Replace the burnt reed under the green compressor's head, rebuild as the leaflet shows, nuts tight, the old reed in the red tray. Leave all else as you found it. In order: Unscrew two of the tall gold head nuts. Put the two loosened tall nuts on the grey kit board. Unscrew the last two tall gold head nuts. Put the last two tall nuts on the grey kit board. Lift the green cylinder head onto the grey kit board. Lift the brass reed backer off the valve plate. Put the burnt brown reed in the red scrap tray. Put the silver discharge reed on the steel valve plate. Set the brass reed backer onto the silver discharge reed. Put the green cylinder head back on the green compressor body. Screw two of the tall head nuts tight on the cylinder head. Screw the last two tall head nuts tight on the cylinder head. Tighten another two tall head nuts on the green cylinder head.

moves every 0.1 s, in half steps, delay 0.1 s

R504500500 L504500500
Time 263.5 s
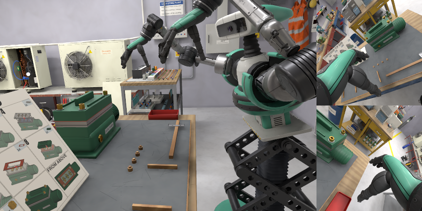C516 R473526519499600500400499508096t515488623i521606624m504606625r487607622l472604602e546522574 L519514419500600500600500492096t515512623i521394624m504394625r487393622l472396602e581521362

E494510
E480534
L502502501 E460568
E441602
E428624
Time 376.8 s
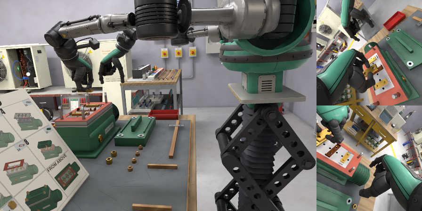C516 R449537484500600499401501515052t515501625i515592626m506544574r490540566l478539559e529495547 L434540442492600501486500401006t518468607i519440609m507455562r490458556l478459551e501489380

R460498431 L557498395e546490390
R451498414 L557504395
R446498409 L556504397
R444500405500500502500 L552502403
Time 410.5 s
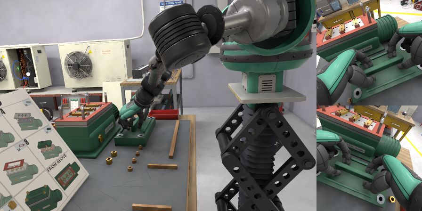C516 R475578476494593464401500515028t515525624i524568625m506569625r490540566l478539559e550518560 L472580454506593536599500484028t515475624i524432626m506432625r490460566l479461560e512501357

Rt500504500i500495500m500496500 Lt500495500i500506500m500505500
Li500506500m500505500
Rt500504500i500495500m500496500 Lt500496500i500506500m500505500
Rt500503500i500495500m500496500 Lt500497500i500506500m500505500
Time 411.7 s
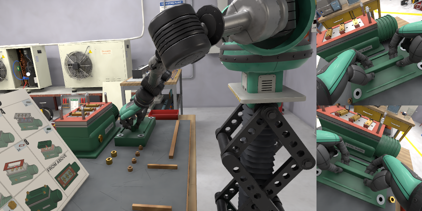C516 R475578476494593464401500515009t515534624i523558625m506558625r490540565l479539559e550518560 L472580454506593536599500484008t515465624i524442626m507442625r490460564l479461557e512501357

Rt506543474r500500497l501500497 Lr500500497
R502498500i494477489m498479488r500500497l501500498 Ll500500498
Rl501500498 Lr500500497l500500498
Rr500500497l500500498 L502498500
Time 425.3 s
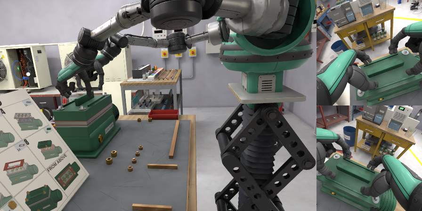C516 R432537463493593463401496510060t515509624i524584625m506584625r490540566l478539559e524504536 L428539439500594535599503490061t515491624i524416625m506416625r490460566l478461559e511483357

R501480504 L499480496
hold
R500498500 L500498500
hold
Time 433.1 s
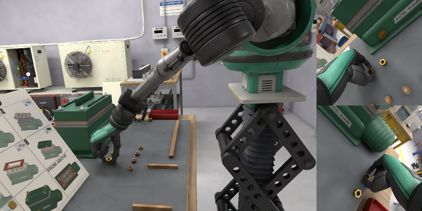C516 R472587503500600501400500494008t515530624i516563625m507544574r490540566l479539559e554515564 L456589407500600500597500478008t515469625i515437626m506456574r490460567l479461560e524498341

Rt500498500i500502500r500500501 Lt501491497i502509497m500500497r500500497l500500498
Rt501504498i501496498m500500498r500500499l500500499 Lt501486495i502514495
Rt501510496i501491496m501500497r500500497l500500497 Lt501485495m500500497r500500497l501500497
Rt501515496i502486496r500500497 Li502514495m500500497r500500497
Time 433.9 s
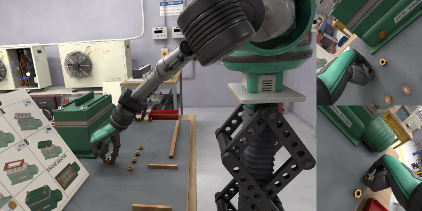C516 R472587503500600501400500494004t515533624i516560625m506544570r490540562l479539556e554515564 L456589407500600500597500478004t515467624i516440625m506456569r490460561l479460555e524498341

R500498500m500500497r500501497l500500498
R500496500 L500496500m500500497r500499498l500499498
R500490500m500500497r500501497l500500498 L500490500
R500482500 L500482500
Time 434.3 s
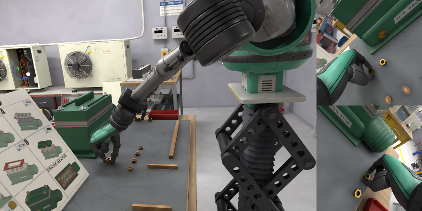C516 R472587503500600501400500494004t515533624i516560625m507544567r490540559l479540554e554515564 L456589407500600500597500478004t515467624i516440625m506456566r491460558l479460553e524498341

R500476500 L502476500m500499498r499499499l500499499
R500476500m500501498r500501499l500501499 L502476500
R500480500 L500480500
R500488500 Lt502486496r500499499
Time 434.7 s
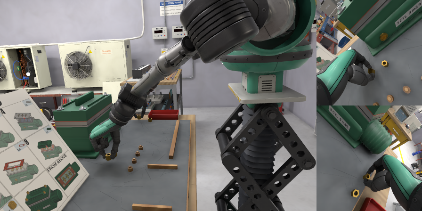C516 R472583503500600501400500494004t515533624i516560625m507544564r490541557l478540552e554514565 L456584407499600500597500478004t515466624i516440625m507455563r490459557l478459551e526497340

Rm500500499r500501499l500501499 L500496500
hold
hold
hold
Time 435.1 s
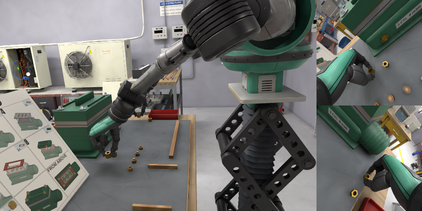C516 R472582503500600501400500494004t515533624i516560625m507545563r490542556l478542551e554513565 L456583407500600500597500478004t515467624i516440625m507455563r490458556l478458551e526496339

hold
R502500498
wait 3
R500490500 L500486502e498486500
R500474500 L499470504500504500500e502484498
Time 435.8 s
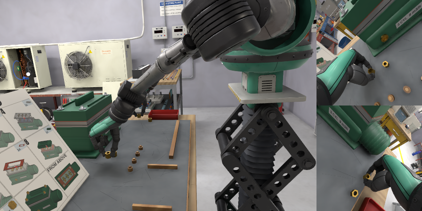C516 R472582503500600501400500494004t515533624i516560625m507545563r490542556l478542551e554513565 L456583407500600500597500478004t515467624i516440625m507455563r490458556l478458551e526496339

R493448497500502500500 L497444508500508500500e507478493
R489426494 L498424512500510500500e511474490
R478410485500506500500 L496404515500512500500e514470488
R469402480500508500500 L496394517500514500500e513466490
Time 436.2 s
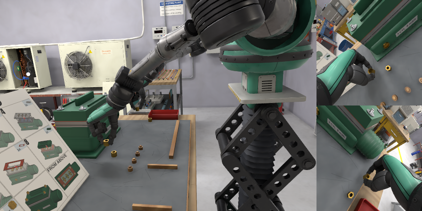C516 R470570502500600500400500495004t515533624i516560625m507545563r490542556l478542551e553510566 L456571409499600500596501472004t515467624i516440625m507455563r490458556l478458551e527492338

R462400475500510500500 L494390517500514498500e509464493
R462404475500510500500 L492392517500514498500e505470495
R455404472500512500500 L483394523500516498500e497470507
R449410469500512500500 L470404529500518500500e481470519
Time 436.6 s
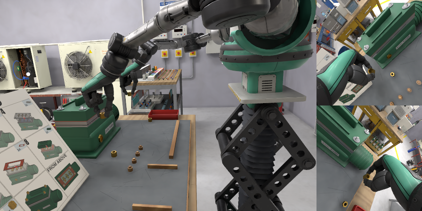C516 R463551497500600500400500502004t515533624i516560625m507545563r490542556l478542551e546505562 L454549412500600500593500463004t515467624i516440625m507455563r490458556l478458551e529485337

R436424465500512500500 L445430538500516500500e459472538
R423438461500510500500 L422458546502516500500e443480555
R411462457502510500500 L418488544502514500500e440492561
R404476455500512500500 L431506537500510500500e451500554
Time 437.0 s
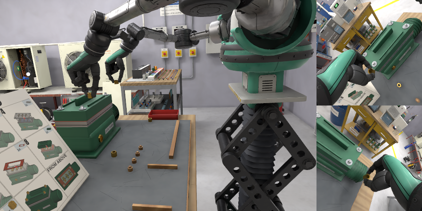C516 R450536490501600500400501510004t515533624i516560625m507545563r490542556l478542551e534500552 L443536420500600500588500452004t515466624i516440625m507455563r490458556l478458551e522480344

R403490456500512502500 L457520521500506500500e471504535
R407494457501510504500 L481524509
R420508461501508504500 L496518501
R435512469500508502500
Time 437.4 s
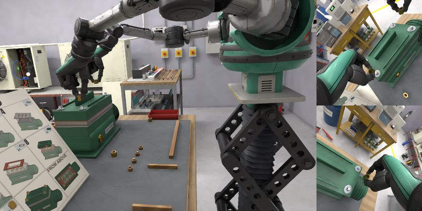C516 R431534481501600500402501517004t515533624i516560625m507545563r490542556l478542551e522497533 L435540424501600500586499449004t515466624i516440625m507455563r490458556l478458551e515480352

R459520484
R479522493
R494518501
hold
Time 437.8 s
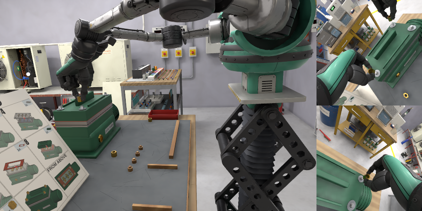C516 R423538477501600500402501520004t515533624i516560625m507545563r490542556l478542551e518497521 L434540424500600500586500449004t515466624i516440625m507455563r490458556l478458551e515481352

R500502502500500502500
hold
hold
R502502500502500502500 L502502500500500502500
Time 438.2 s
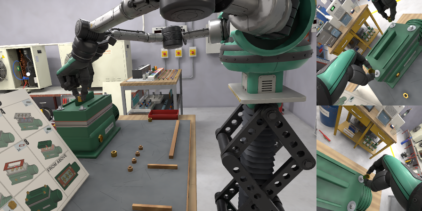C516 R423539477500600500402500520004t515533624i516560625m507545563r490542556l478542551e518497521 L435540424500600500586500449004t515466624i516440625m507455563r490458556l478458551e515481352

R502504500 L504504501501500504500
R502506498 L504506499
R500510498 L502510500
R500512500 L500512500
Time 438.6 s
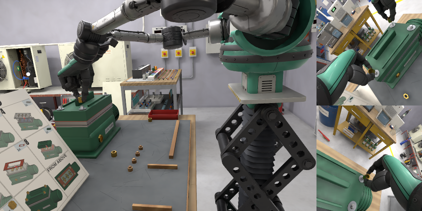C516 R423540477500600501402499520004t515533624i516560625m507545563r490542556l478542551e518498521 L435541424498600501586502449004t515466624i516440625m507455563r490458556l478458551e515481351

R500514500 L500512500
R500512500 L500512500
R500512500e500498500 L502512500
R500508500 L502510500
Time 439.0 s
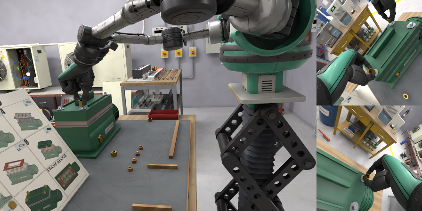C516 R423543477500600501402500520004t515533624i516560625m507545563r490542556l478542551e518499521 L435544424499600500586501449004t515466624i516440625m507455563r490458556l478458551e515482351

R500506502 L500506500
hold
hold
hold
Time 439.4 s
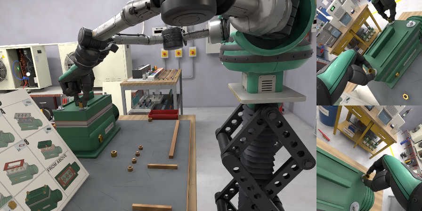C516 R423544477500600501402499520005t515532624i516561625m507545563r490542556l478542551e518499521 L435545424498600501586502449005t515467624i515439626m507455563r490458556l478458551e515482351

Rt501510497i501491497 Lt501490497i502511497
Rt500503499i500497499 Lt500497499i500504499
Rt500499500i500501500 Lt500501500i500499500
Rt500499500i500501500 Lt500501500i500499500
Rt500498500i500502500 Lt500502500i500498500
Rt500498500i500502500 Lt500502500i500498500
Rt500498500i500503500 Lt500504500i499496500
Rt500498500i500502500m500500502r500499502l500499501 Lm500500501r500500501l500500501
Ri500502500m500499506r500497503 Li500498500m500502504r500500503
Rt500498500m500498507r500498506l501498505 Lm500503506r500501503l501502505
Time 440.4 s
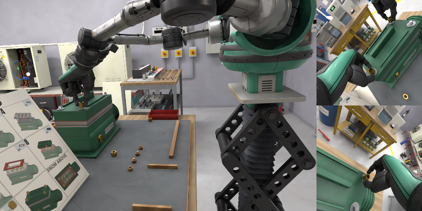C516 R423544477500600501402499520010t515529624i516564625m507545563r490542556l478542551e518499521 L435545424499600501586502449012t515471624i515434626m507455563r490458556l478458551e515482351

Ri499501500m500500505l501499503 Lt500501500m500501505r500502507l500501503
Rm499501504r500500503l501499506 Lm500500503l501503504
R502500500m499501504r500500502 L502500500m500500502r500500504l501502503
R510500497m500500502r500500502l500499504 L508498497500498498500m500500502r500500502
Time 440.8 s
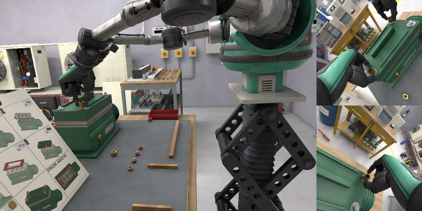C516 R423544477500600501402499520012t514528624i515566625m507543569r490540562l478540555e518499521 L435545424499600501586502449012t515472624i515434626m507457568r490460562l478460555e515482351

R520500499498498500500m500500502r500500502l500500502 L515496494m500500502r500500502l500500502
R524498511m500500502r500500502l500500501 L523496503498498498500m500500502
R518500524i500499500r500500502 L523498517m500500502
R488500526i501496500 L498500531m500500502l500499501
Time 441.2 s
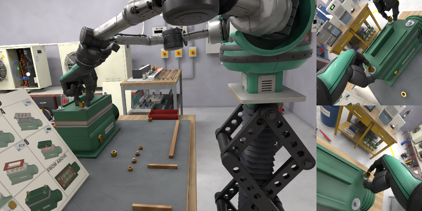C516 R425544477499600500402499519014t514527624i514570626m506544573r490540564l478539559e519500525 L437545424499600500587501450014t515473624i515430626m507457571r490460566l479462558e516482350

R460498516500498500500i501495500 L468498531500498500500i500506499m500500502
R463498493i500498500 L463498508i500502499
R482500472 L475502479m499499502
R490500461500498500500i500501500 L481502464i500499500
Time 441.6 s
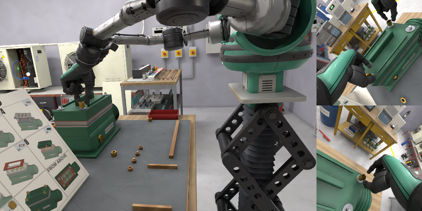C516 R421544481500600500402500519013t514527624i515566626m506544574r490540566l479539559e518499521 L434545429500600500587500451012t515473624i515434625m507457573r490460566l479461559e512482355

R492496461t504502500 L480500462500498500500
R515498465t506505500 L504500461t493496499e515496478
R540502480t505506500 L530500467t494494499e529494461
R536502509500498500500t501502500 L536500495500498502500t498497499e523492476
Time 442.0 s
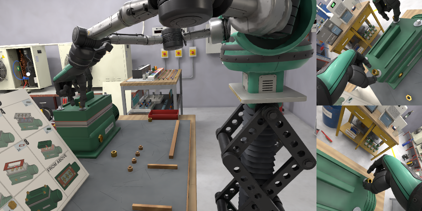C516 R421544473500600500402500517014t515526624i516566626m506544574r490540566l479539559e517499517 L432545422500600500588500452015t516475625i515433625m506456574r490460566l479461559e514483352

R518502530 L526498523t501499500
R510500541500498500500t499499500 L521498535t502500500
R508500541e509496533 L520498538500500498500
R485500533i499495499e501492504 L497500537i501506499
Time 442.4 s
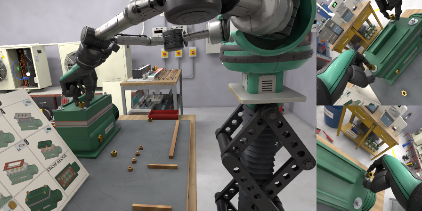C516 R426544476499600500401499516015t516528624i516571626m506544574r490540566l479539559e519501525 L437545423499600500588501453015t515472624i514429626m506456575r490460566l479461559e516482350

R460496516500498500500i499494499e489488465 L470498531500498500500t500501500i501507499
R464498491i500498499 L464498505i500503499
R483498470500498500500 L474500477i499500500
R492500461i500501500 L481502464i500499500
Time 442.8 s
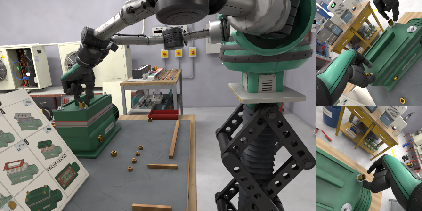C516 R421544481500600500401500515013t515527624i515566625m506544574r490540566l479539559e518499522 L434545429500600500589500454012t515473624i516435625m506456575r490460566l479461559e512482355

R494498460t504502500 L482500462500498500500t496499500
R515498467500498502500t506505500 L504502461t493496499
R540502482 L532502467500498500500t494494499
R536504509t501502500 L536500495t498497500
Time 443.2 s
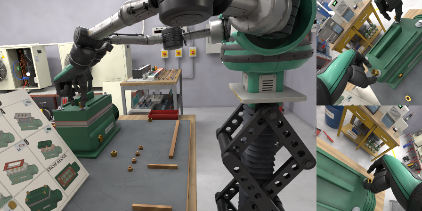C516 R421544473499600500401499514014t515526625i515566625m506544574r490540566l479539559e517499518 L432545422500600500589500455015t515475625i516434625m506456575r490460566l479461559e514483352

R517498530500498498500t499500500 L524496525t501500500i499500500
R510498539 L520498538500498500500
R508502539 L520500538e492490513
R485502533500500500500i500495499 L495500535i501505499
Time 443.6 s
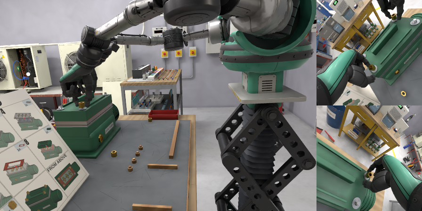C516 R425544476499600500401499513014t515528625i515571626m506544574r490540566l479539559e519500525 L437545423500600500590500456015t515472624i514429626m506456575r490460566l479461559e516482350

R460498516i500494499 L468498529i501506499
R464496491500498500500i500498500 L464498505500498500500
R485498470 L476500477i500501500
R494500460 L483502464
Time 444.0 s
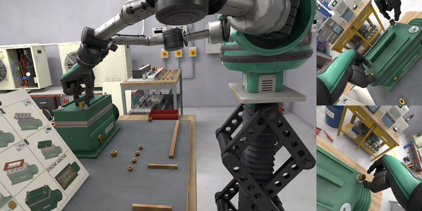C516 R421544481500600500401500513012t515528625i515566625m506544574r490540566l479539559e518500522 L434545429500600500590500456013t515473624i515434625m506456575r490460566l479461559e512482355

R496498458500498502500t504501500 L484500462t496499500
R517500467t507504499e501494506 L506500461500498502500t493497500
R540502482 L532502467t493494499
R536502509t501502500 L536502495500498500500t498497499
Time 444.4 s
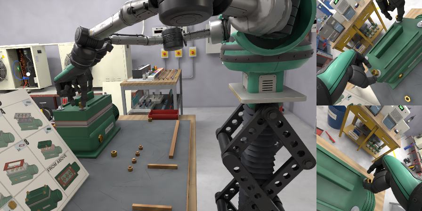C516 R421544473499600500401499511014t515526625i515566626m506544574r490540566l479539559e517499518 L432545422500600500590500457015t516475625i515434625m506456575r490460566l479461559e514483352

R517500530498498498500t499500500 L524498525t501499500
R506498542 L518496538
R504502542500498498500 L518500540t501501500e490488516
R483502535i499496499 L495500537500498498500e482488527
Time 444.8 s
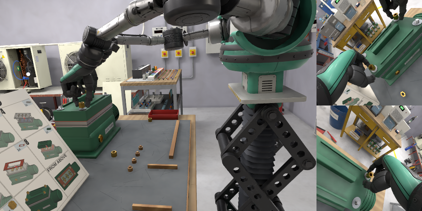C516 R425544476499600500400499509014t516528624i516570626m506544574r490540566l479539559e519500526 L437545423499600500591501458015t515472624i514429626m506456575r490460566l479461559e516482350

R462498516i499495499 L468498529i501506499
R466496489 L464498503i500502500
R485498470500498502500i500499500 L476500475
R494500460i500501500 L484500462500498502500
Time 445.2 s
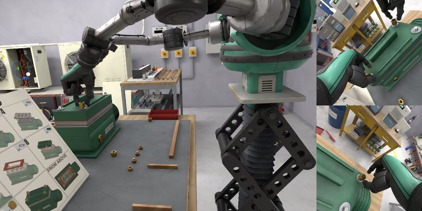C516 R421544480500600500400500510012t515528624i515566625m506544574r490540566l479539559e518499522 L434545429500600500591500459013t515473624i515434625m506456575r490460566l479461559e512481356

R498500458500498502500 L484500462t496499500i499500500
R519500467t506504500 L507500463t493496500
R540502484500498500500t505506500 L532502469500498500500
R534504513t501502500 L536502497
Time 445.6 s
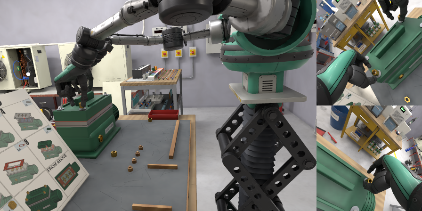C516 R422544473499600500400499508014t515526624i515567625m506544574r490540566l479539559e518500519 L432545422499600500592500460015t515475625i515434625m506456575r490460566l479461559e514482352

R515500532 L524498525t501500500
R506498540t499499500e508494527 L518498538
R504500540i500498500 L518500538
R482500531502498500500 L493500535500498500500i501505499
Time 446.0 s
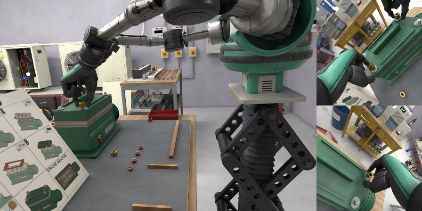C516 R425544476499600500400499507014t516528624i515570626m506544574r490540566l479539559e520501527 L437545423499600500592500461015t514472625i514429626m506456575r490460566l479461559e516482350

R462498514i500495499 L466500527i501506499
R466496487500498500500 L464498501
R485500470i499500500 L478502475i500501500e501498496
R496500460500498500500i500501500 L484500462502498500500e511496490
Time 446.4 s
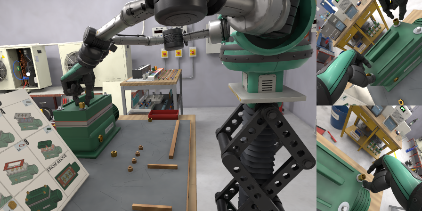C516 R421544480500600500400500506013t515527624i515566625m506544574r490540566l479539559e519499523 L433545429500600499592500462013t515473625i515434625m506456575r490460566l479461559e512482356

R498498458 L486500462i500499500
R520502469t506505500 L509502462500498500500t493496499
R542500484 L534500469t494494498
R540502498500500500500t501502499 L536500483t498497499
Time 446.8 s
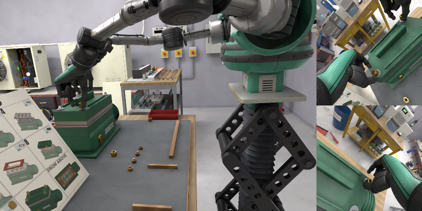C516 R422544473500600500400500505014t515526625i515566625m506544574r490540566l479539559e518499519 L433545422500600500593500463015t516475625i515434625m506456575r490460566l479461559e514482353

Rt499500500 Lt501500500
hold
hold
hold
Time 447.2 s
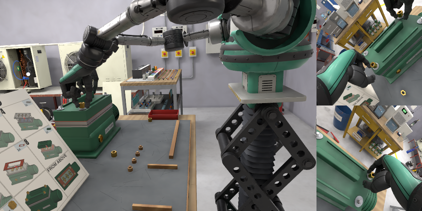C516 R427544473499600500400499505013t515528624i515566625m506544574r490540566l479539559e519501525 L437545420500600500593500463013t515472624i515433625m506456575r490460566l479461559e517482349

hold
hold
R500498500 L500500500
hold
